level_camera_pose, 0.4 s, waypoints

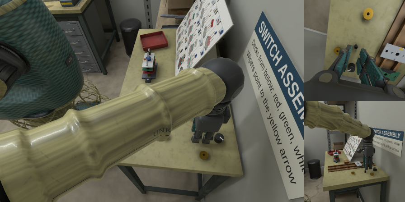R 109 473 221, 0 100 -1, 12 1 99, 25. Camera 521, -7 80 60, 100 8 0
R527618305500600499512501599025

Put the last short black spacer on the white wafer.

R527625305
